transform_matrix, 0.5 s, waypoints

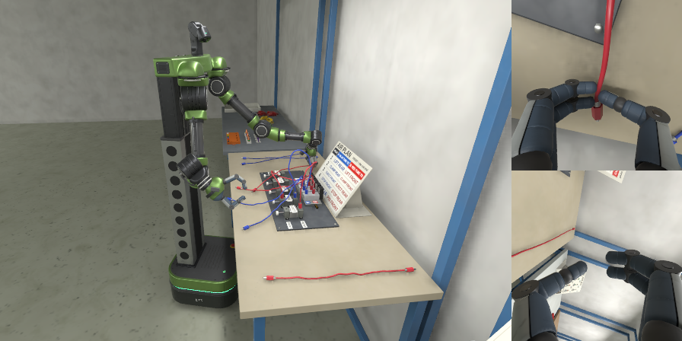R 403 -611 282, 97 18 -16, 8 42 91, 24, tips 0 -21 130, 12 20 130, -12 20 131. L 680 288 29, 9 0 -100, -46 89 -4, 2, tips 0 11 129, 12 -8 131, -12 -9 130. Base. Camera 592 -1569 804, -14 90 -40, 99 16 0
right matrix: -0.231 0.076 0.970 0.403 0.891 0.416 0.180 -0.611 -0.390 0.906 -0.164 0.282; gripper: 0.024; thumb: 0.000 -0.021 0.130; index: 0.012 0.020 0.130; middle: -0.012 0.020 0.131
left matrix: -0.884 -0.460 0.086 0.680 -0.462 0.887 -0.001 0.288 -0.076 -0.040 -0.996 0.029; gripper: 0.002; thumb: 0.000 0.011 0.129; index: 0.012 -0.008 0.131; middle: -0.012 -0.009 0.130
base: 0.000 0.000 0.000

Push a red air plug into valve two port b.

right matrix: -0.231 0.075 0.970 0.403 0.891 0.416 0.180 -0.612 -0.390 0.906 -0.163 0.282; thumb: 0.000 -0.022 0.129; middle: -0.012 0.020 0.130
left matrix: -0.803 -0.452 0.389 0.693 -0.589 0.702 -0.400 0.254 -0.093 -0.551 -0.830 0.115; gripper: 0.001; thumb: 0.000 0.007 0.127; index: 0.012 -0.004 0.129; middle: -0.012 -0.007 0.129
